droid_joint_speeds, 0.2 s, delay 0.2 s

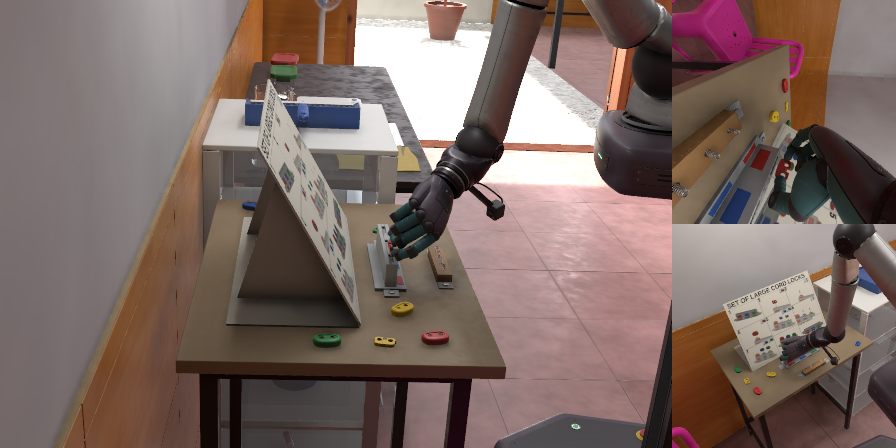R joints -33 52 -7 119 -33 -54 -54, 482 291 838, 76 16 -63, -22 98 -2, 14, tips 18 26 107, 18 66 108, 6 44 64, -10 42 57, -22 41 52. Torso joints 696. Base. Camera 359 1542 1373, 15 -92 -37, -98 -18 4

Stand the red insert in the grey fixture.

[-0.03, 0.05, -0.02, -0.01, 0.08, -0.04, -0.09, 0.89, 0.000, 0.000, 0.000, 0.000, 0.000, 0.000, 0.000, 0.000, 0.000, 0.000, 0.000, 0.000, 0.000, 0.000, 0.000, 0.000, 0.000, 0.000, 0.00]
